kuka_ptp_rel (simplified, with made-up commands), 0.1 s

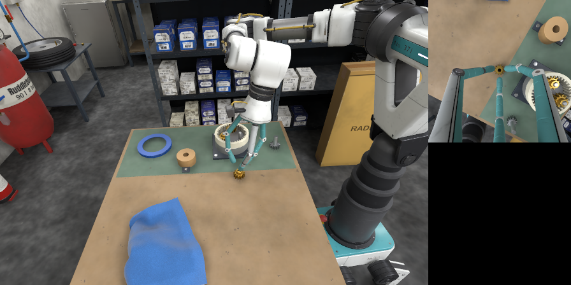R joints 87 33 -79 117 -107 91 -1, 473 4 873, 25 12 -96, -10 -98 -15, 27, tips 0 -20 200, 17 10 200, -17 10 200. Torso joints 271. Base. Camera 579 491 1374, -5 -76 -65, -99 12 -6

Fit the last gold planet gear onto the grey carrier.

PTP_REL {A1 0.02, A2 -1.49, A3 -0.39, A4 -3.35, A5 2.12, A6 1.43, A7 -1.62}
GRIP(27.2)
